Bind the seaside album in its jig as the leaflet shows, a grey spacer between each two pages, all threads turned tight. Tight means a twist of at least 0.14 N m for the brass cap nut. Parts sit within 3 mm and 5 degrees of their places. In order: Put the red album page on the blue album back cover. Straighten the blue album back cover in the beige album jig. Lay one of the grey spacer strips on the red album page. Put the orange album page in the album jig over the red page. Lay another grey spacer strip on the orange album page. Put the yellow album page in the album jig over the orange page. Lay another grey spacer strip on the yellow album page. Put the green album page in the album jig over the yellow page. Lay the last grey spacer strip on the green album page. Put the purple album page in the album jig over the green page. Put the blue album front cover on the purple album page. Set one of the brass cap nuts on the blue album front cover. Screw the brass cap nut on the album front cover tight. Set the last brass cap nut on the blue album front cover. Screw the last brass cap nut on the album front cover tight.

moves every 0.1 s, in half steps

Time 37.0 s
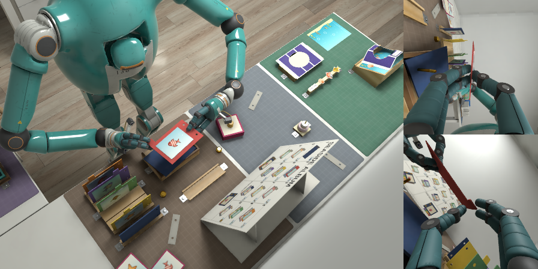C559 R468768396577448463440421487015t500484645i512516647m488516647e358766397 L502766411433501426493400505000t500508644i512495646m488495646e540758528

R486510507 L511502485496506498500
R483512508499502506500 L516502477494508498500
R491508505497508512500 L517500475492508499500
R497502501495512517500e488494502 L516500477492508499500
R502500501494516524500 L516502477494508498500
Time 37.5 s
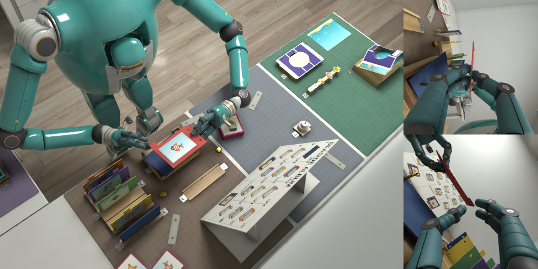C559 R465770397579454459447415493015t500484645i512516647m488516647e355765398 L506766405428497431492401512000t500508644i512495646m488495646e539759520

R504500502493518527500 L516502477494508498500
R503502503493518527500 L515504476493510497500
R504500502493520527500 L512500481494508498500
R504500502492520529500 L506500492
R504500502492518529500
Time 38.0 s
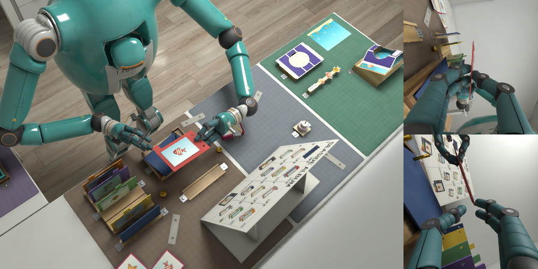C559 R466770397580472447471405506015t500483645i512516647m488516647e352766401 L509767401424496435492402516000t500508644i512495646m488495646e538758511

R504498502493518527500
R503500499494518524500
R502500501494514519500
R502500501496508514500e509506499
R502500501498504506500
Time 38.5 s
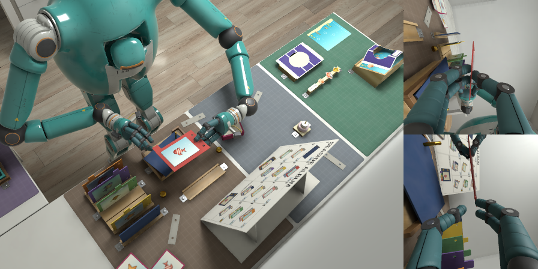C559 R467770397577483439489401513015t500483645i512516647m488516647e353769403 L509767401424496435491402516000t500508644i512495646m488495646e538758511

R500500500499502502500
hold
hold
R506490496496500505500
R514480493492502509500
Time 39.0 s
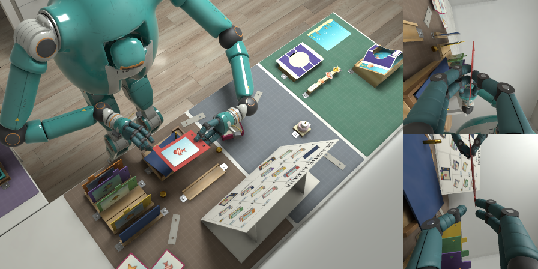C559 R468769397577484438492402515015t500483645i512516647m488516647e354769403 L509767401424496435491402516000t500508644i512495646m488495646e538758511

R517480490492502509500
R521488487
R522492483
R520494483
R511498489
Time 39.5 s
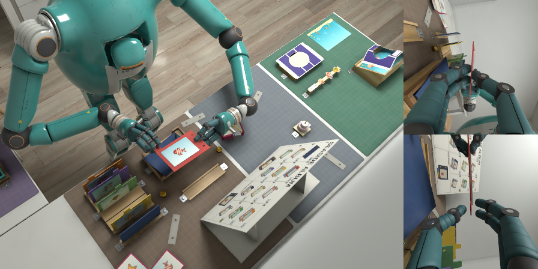C559 R473766393577485438495402518015t500483645i512516647m488516647e358769400 L509767401424496435491402516000t500508644i512495646m488495646e538758511

R503500497
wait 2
R502500501t500504501i500495500m500495500
hold
Rt500504500i500495500m500495500
Rt500505500i500494500m500495500
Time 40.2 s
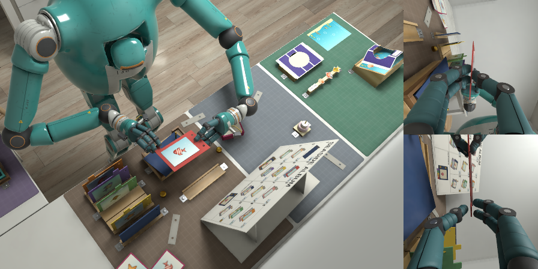C559 R473766393577485438495402518008t500487646i512512647m488512647e359769400 L509767401424496435491402516000t500508644i512495646m488495646e538758511

Rt500505500i500494500m500495500
Rt500505500i500494500m500495500
Rt500501500i500499500m500499500
Rt500510495i500492496m500493497
Rt500520489i500485492m500486493
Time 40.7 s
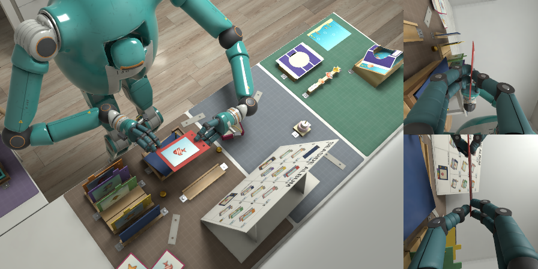C559 R473766393577485438495402518000t500492645i512507647m488507646e359769400 L509767401424496435491402516000t500508644i512495646m488495646e538758511

Rt500526484i500479488m500480489
Rt500524485i500480489
Rt500524485i500479489
Lt500482491i500515493m500515493
Rm500481490 Lt500494497i500505498m500505498
Lt500501500i500499500m500499500
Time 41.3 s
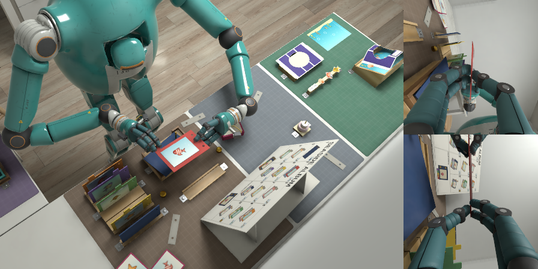C559 R473766393577485438495402518000t500493644i512506646m488506646e359769400 L509767401424496435491402516000t500508644i512494646m488495646e538758511

Lt500502500i500498500m500498500
Lt500503500i500497500m500497500
Lt500503500i500496500m500496500
Lt500512500i500486500m500486500
Lt500520501i500479500m500479501
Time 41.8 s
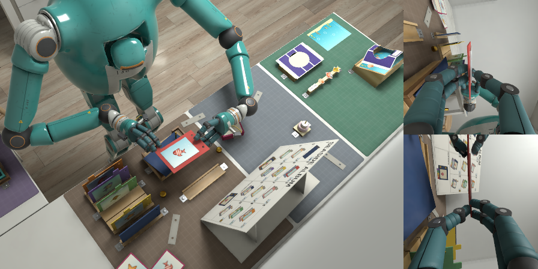C559 R473766393577485438495402518000t500493644i512506646m488506646e359769400 L509767401424496435491402516015t500518645i512485647m488485646e538758511

Lt500526500i500476500m500473500
Lt500528500i500472500m500472500
Lt500523500i500476500m500476500
Lt500514500
hold
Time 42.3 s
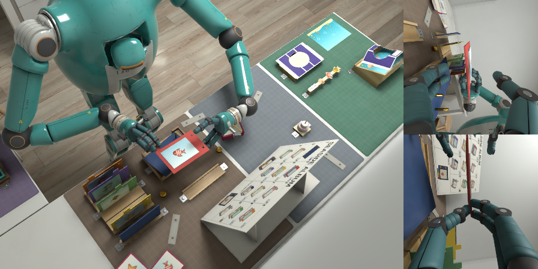C559 R473766393577485438495402518000t500493644i512506646m488506646e359769400 L509767401424496435491402516083t500551646i512451647m488451647e538758511

hold
hold
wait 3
L504500502
L514500513
L527502522
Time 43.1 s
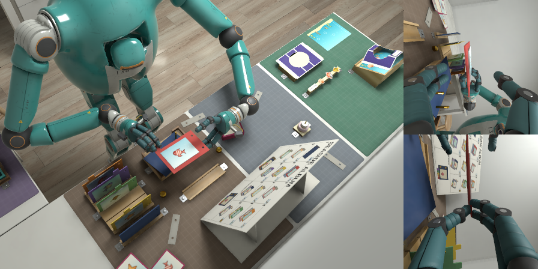C559 R473766393577485438495402518000t500493644i512506646m488506646e359769400 L511767402424496435491402516085t500552646i512450647m488450647e538758512

L535502530499500497500
R499498497 L534502532496502494500
R494490482507502505500e494482482 L518502523493504486500
R488482467514502508500 L499504513490506476500
R486478457518500510500 L487504505489508469500
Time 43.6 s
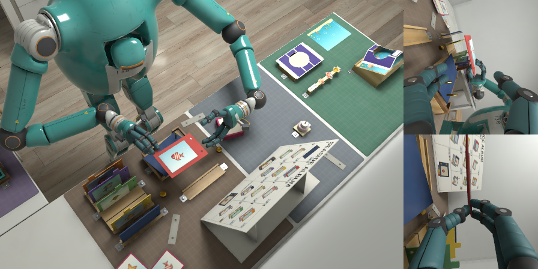C559 R472764388577492437499401512000t500494644i512506646m488506646e358766397 L515768408422503438479405522085t500552645i512450647m488450647e541756516

R484478456519500510500 L483506504488508467500
R484476456519500510500 L484502502488508467500
R486476457519502510500 L484502502488508467500
R486476457519502510500e486436461 L483504504488510467500
R486476457519500510500e486430461 L483504504488510467500
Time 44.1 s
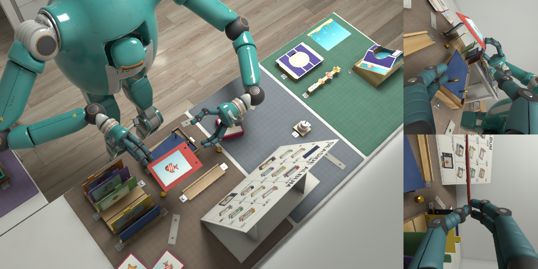C559 R468758377577511437509401494000t500494644i512506646m488506646e353751387 L511769409421521443453419535085t500552645i512449647m488450647e543751516

R485478459518500510500e483432469 L483504504486508466500
R487482464516502509500 L481506503488508467500
R492486479508502506500 L483500504488508467500e514472502
L483504504487510469500e514474502
R500500500 L483506504487510469500e512478503
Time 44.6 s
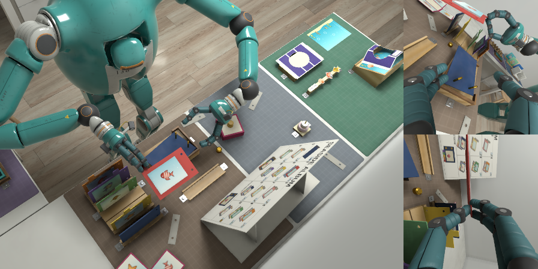C559 R465755371576521438515402485000t500494644i512506646m488506646e350739382 L506771410425538446435441548085t500552645i512449647m488450647e547745517

L481504503488508467500
L481500503486508466500
L481504505488508467500
L482504506488508467500
L483504504488508467500
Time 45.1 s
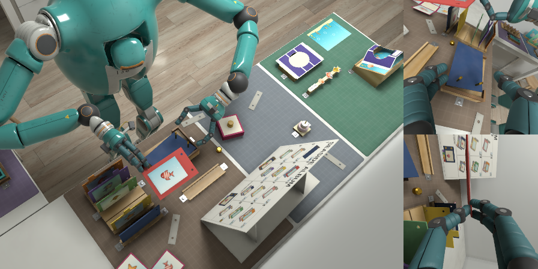C559 R465755371576521438514402485000t500494644i512506646m488506646e350739382 L502772411436554445425470559085t500552645i512449647m488450647e550739517

Rt500523486i500478488 L481504503488510467500
L481504503488510467500
L482506506488508467500
L481506505487508469500
L481506505487508469500
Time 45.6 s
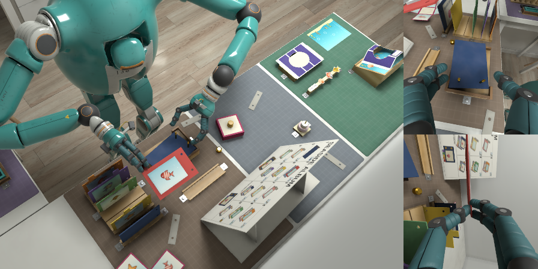C559 R465755371576521438514402485000t500493644i512506646m488506646e350739382 L497774412450565443425501567085t500552645i512449647m488450647e552733516

L483504504487508469500
L486504503490508472500
L488502502492506477500
L493502501
L497500501
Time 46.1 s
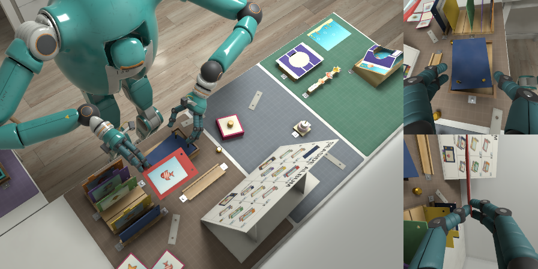C559 R465755371576521438514402485000t500493644i512506646m488506646e350739382 L494775413460570441431520569085t500552645i512449647m488450647e552731513

L499500502500500500500
L500500500
L500502500t500497500i500503500m500502500
L503516499t500494500
L505530498t500498500i500502500
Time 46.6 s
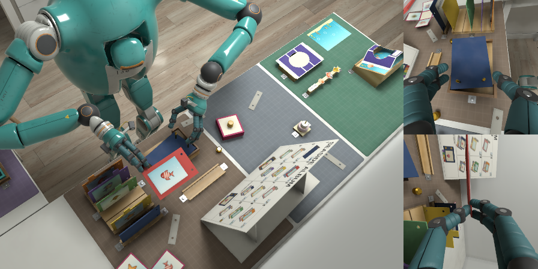C559 R465755371576521438514402485000t500493644i512506646m488506646e350739382 L495777413461570441431520569080t500548645i512452647m488451647e552732514

L505534498t500495500i500503500m500503500
L503530497t500502500i500500499m500499500
L502526496t500496500i500504500m500504500
L500524496t500502500i500499500m500500499
L501514498
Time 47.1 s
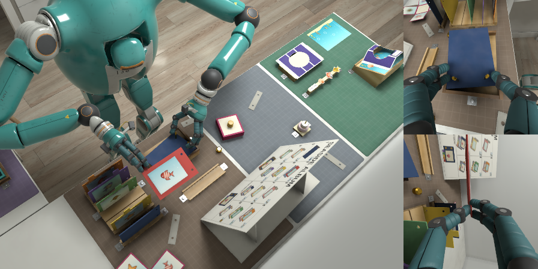C559 R465755371576521438514402485000t500493644i512506646m488506646e350739382 L495784412460570441431519569076t500547646i512453647m488453647e551736514

L500504500
Lm500499500
hold
Lt500496500i500504500m500505500
Lt500488500i500512500m500512500
Lt500497500i500503500m500503500
Li500502500m500502500
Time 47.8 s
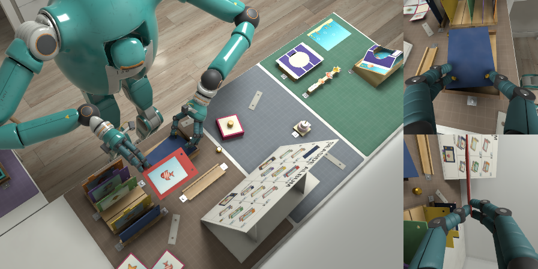C559 R465755371576521438514402485000t500493644i512506646m488506646e350739382 L495784412460570441431520569066t500542646i512459647m488459646e550737514

Lt500496500i500505500m500505500
Lt500496500i500505500m500505500
Lt500495500i500505500m500505500
Lt500499500i500501500m500501500
Lt500495500i500502500m500504500
Lt500492499i500505500m500506500
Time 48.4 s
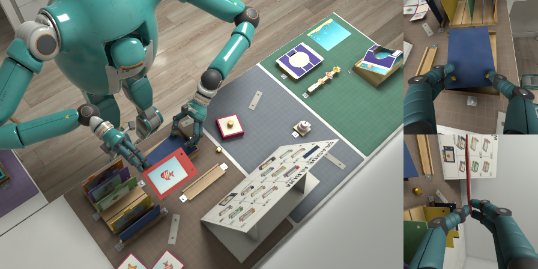C559 R465755371576521438514402485000t500493644i512506646m488506646e350739382 L495784412460570441431520569060t500540646i512464647m488461646e550737514

Lt500491498i500505499m500507499
Rt500522487i500478487 Lt500491498i500506499m500510499
Li500505499m500512499
Lt500493500i500502500m500510500
Lt500495500m500509499
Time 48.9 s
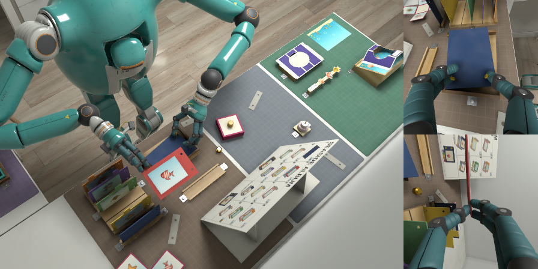C559 R465755371576521438514402485000t500493644i512506646m488506646e350739382 L495784412461570440431520569055t500538645i512470646m488460647e550737514

L500502500500502500500t500497500i500497500m500507499
L498500499498506499500t500498500
L498498499498510499500t500498500i500496501m500506500
L497498501500512500500i500498501
L497498501500514500500t500494499i500501500m500509499
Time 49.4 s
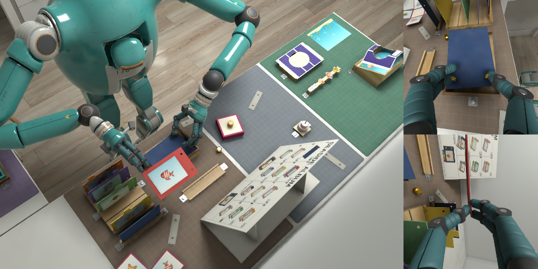C559 R465755371576521438514402485000t500493644i512506646m488506646e350739382 L495784412456570443436520574058t500539646i512466647m488461647e551736513

L497500501498514499500t500493499i500503499m500510499
L497500501498512499500t500492499
L500502500502508501500t500493499m500509499
L500504500505504504500t500495499m500508499
L503504499508500506500t500496499i500499500m500507499
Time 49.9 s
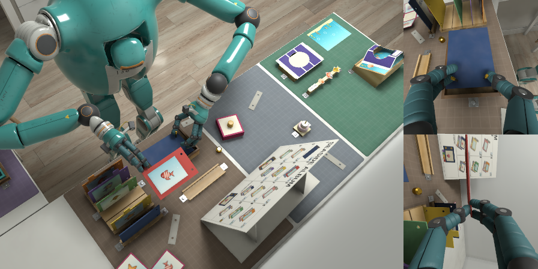C559 R465755371576521438514402485000t500493644i512506646m488506646e350739382 L494784412451570447442519579056t500538645i512469646m488460647e551735512

L504506500508500506500t500497500i500498501
L504504500506502507500m500507500e501496494
L504504500506500507500
L506504502t500496499i500501499m500509499
L507502505502500501500t500495500i500501500
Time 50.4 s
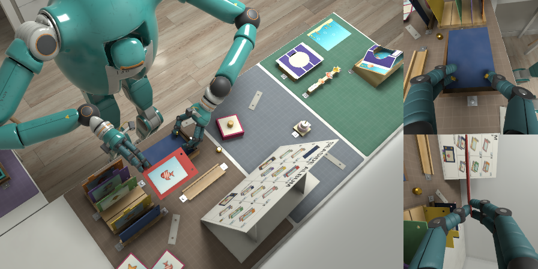C559 R465755371576521438514402485000t500493644i512506646m488506646e350739382 L496786412448570451441512580057t500538645i512468646m488461647e550735510

L508500508
L506500507m500508499
L503502503503500497500t500496499m500507499
L500502500505500493500
L498502499506500492500t500497500i500499500
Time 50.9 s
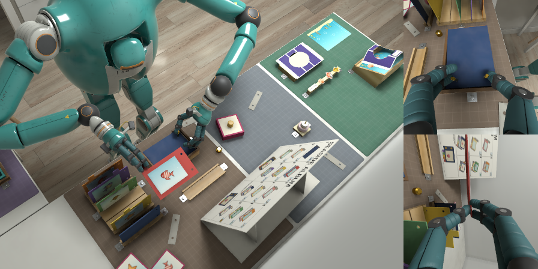C559 R465755371576521438514402485000t500493644i512506646m488506646e350739382 L496786413450573453442511580057t500538645i512468646m488460647e551734510

L498504499505500493500t500497500m500506500
L498504499504500495500m500507500
hold
Lt500496499m500509499
L500502500i500501500
Lm500508499
hold
L501502503
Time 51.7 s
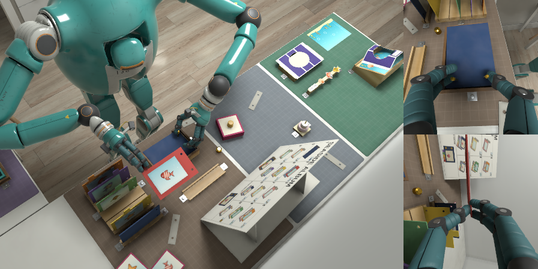C559 R465755371576521438514402485000t500493644i512506646m488506646e350740382 L496786413452575455442511581057t500538645i512468646m488461646e551732508

L503500503500502500500
hold
hold
L502500501
hold
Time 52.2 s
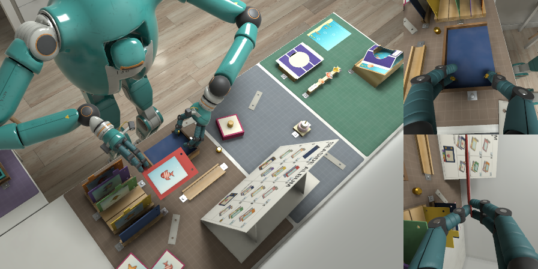C559 R465755371576521438514402485000t500493644i512506646m488506646e350739382 L497786413452575455443511581057t500538645i512468646m488460646e551732509

R500500500
Lt500497500m500505500
L500500500t500499500m500502500
Lt500501500i500499500m500499500
Lt500502500i500497500m500498500
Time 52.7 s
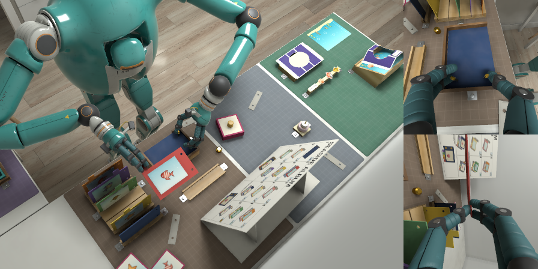C559 R465755371576521438514402485000t500493644i512506646m488506646e350739382 L497786413452575455442511581059t500539645i512468646m488459647e551732509

Lt500503500i500496500m500497500
Lt500504500i500495500m500496500
L500498500t500510500i500485500m500490500
L498484499m500493500
L500470500t500506500m500496500
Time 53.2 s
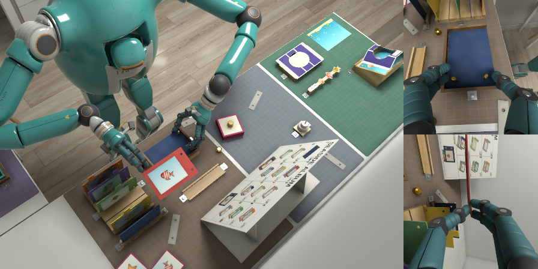C559 R465755371576521438514402485000t500493644i512506646m488506646e350739382 L497784413452575455443511581080t500549646i512453647m488451647e551732509

L505458504
L508454512
L515450521
L520450530
L520454530
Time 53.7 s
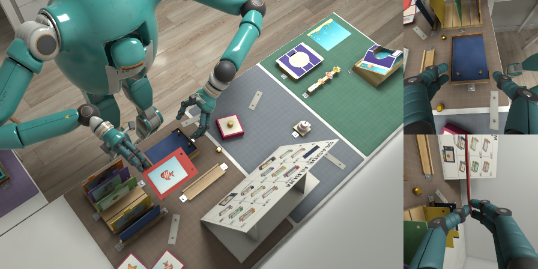C559 R465755371576521438514402485000t500493644i512506646m488506646e350739382 L500771418452575455442511581082t500550646i512451646m488451647e554725514

L517464527
L509480515
L503494503
hold
hold
hold
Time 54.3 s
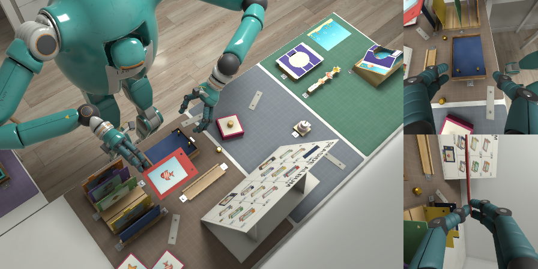C559 R465755371576521438514402485000t500493644i512506646m488506646e350739382 L502767421452575455443511581082t500550646i512451646m488451647e555721517

Lt500504501i500496501m500497501
Lt500512502i500488502m500488502
Lt500517502i500485502m500481501
Lt500519499i500484500m500481499
Lt500512499i500486498m500487498
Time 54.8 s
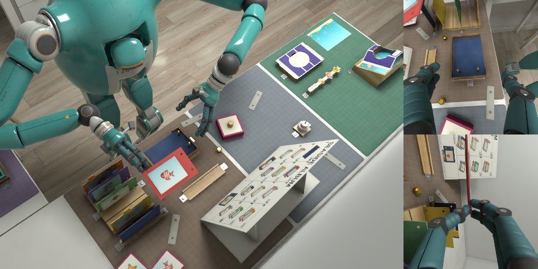C559 R465755371576521438514402485000t500493644i512506646m488506646e350739382 L502767421452575455443511581121t500570647i512433648m488430648e555722517

Lt500509498
Lt500504499
hold
L499502502t500496500i500504500m500504500
L502506510501498492500t500488500i500512500m500512500
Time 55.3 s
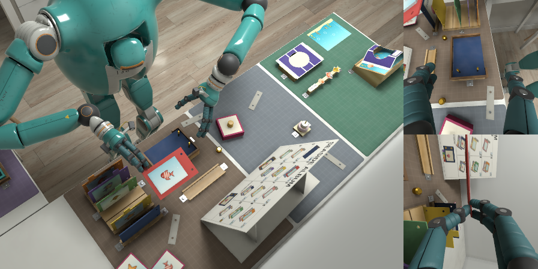C559 R465755371576521438514402485000t500493644i512506646m488506646e350739382 L502768421452576455442511581126t500573646i512429647m488429647e555722517

Rt500522488i500477487m500480489 L502512520504496480500t500488500i500512500
L502518527504496471500t500490499i500511499m500511499
R498502504 L502522531503496467500t500493500i500511500m500511500
R497514527495498496500 L504524532503494467500t500494500i500512500m500511500
R495526552491498492500 L504522532505494467500t500494500i500512500m500512500
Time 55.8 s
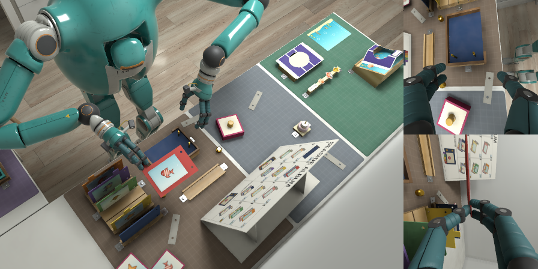C559 R465757374577518438513402487000t500493645i512506646m488506646e350742383 L503773429477587456444525579092t500558646i512449647m488448647e556717518

R493532567488500488500 L503522534506494466500t500494500i500512497m500511498
R493532569488500488500 L503522534504494465500t500493499i500512491m500512493
R492534564488500488500e497562549 L504522532503496467500t500492500i500513485m500513487
R494536560489498491500 L504522528504496469500t500491498i500511487m500512486
R495536557489498491500 L503518523503496473500t500490494i500510492m500511490
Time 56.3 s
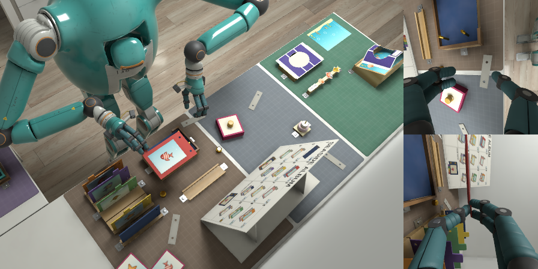C559 R463765392578504437503400498000t500493645i512506646m488506646e349760396 L505779437506591459449538577060t500546645i512469632m488468633e555718513

R495536552491500492500 L503514519502496479500t500490491i500503498m500508496
R495534548491500492500 L502506512501498487500t500489488i500505500m500503499
R496534544491500492500 L500502504t500489489m500503500
R495534542492498492500e501526533 Lt500491493i500503500
R494532539492498492500e502522527 Lt500493497
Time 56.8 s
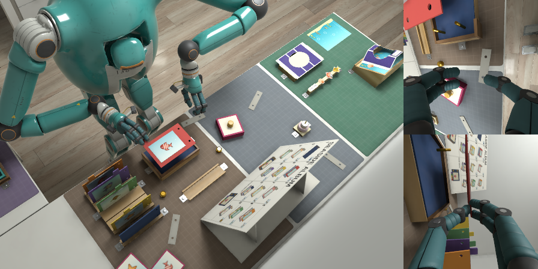C559 R462775404578493438496400506000t500493645i512506646m488506646e349770408 L505781439514591460451542577037t500529630i512475631m488475631e554719511

R497520523e504514517 Lt500502504i500504499m500504499e502494496
Re504504506 Lt500506503i500501500m500501500
Lt500497499
R500500500 Lt500495497m500499500
Li500499500m500499500
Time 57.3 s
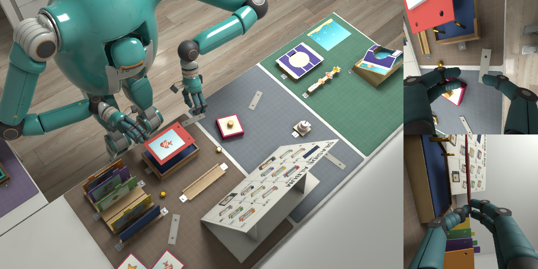C559 R462776406578491438494400507000t500493645i512506646m488506646e349772410 L505781439514591460451541577034t500527630i512476631m488476630e554719510

hold
R500504500
R500512500
R500518500
R502520501498500499500
